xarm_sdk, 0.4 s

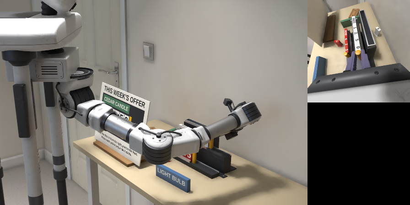R 738 117 128, -48 61 -63, 78 63 1, 14. Base. Camera 559 -1395 753, -3 95 -31, 100 3 0
arm.set_servo_cartesian([738.2, 116.6, 128.5, 179.4, -51.3, 129.2])
arm.set_gripper_position(110)
base.move(0.0, 0.0, 0.0)

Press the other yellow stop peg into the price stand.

arm.set_servo_cartesian([738.1, 117.6, 111.0, 180.0, -51.0, 128.7])
arm.set_gripper_position(0)
